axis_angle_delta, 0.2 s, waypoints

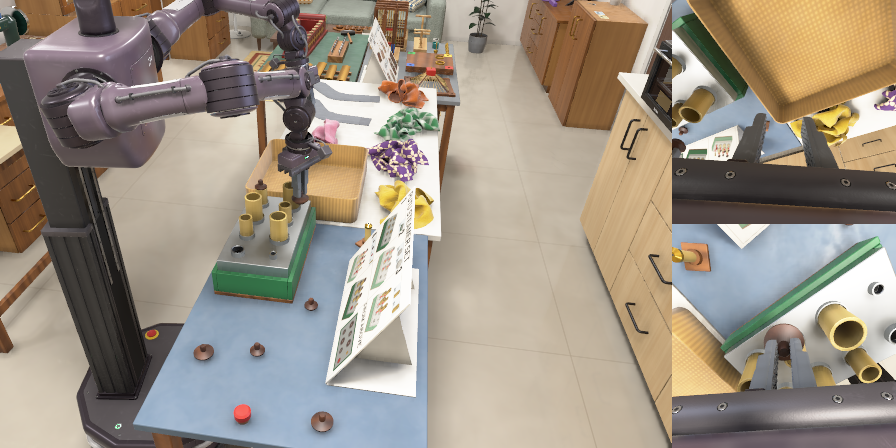R 476 8 219, 0 0 -100, -63 -78 0, 12. L 483 308 306, 20 -17 -96, 66 76 0, 36. Base. Camera 537 -1143 937, 2 81 -58, 100 -1 3

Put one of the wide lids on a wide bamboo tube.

right position: -2.4 7.5 2.0; rotation: 0.00 0.08 1.00 0.3; gripper: 0.8
left position: 0.0 0.0 0.1; rotation: 0.72 0.69 0.07 0.5
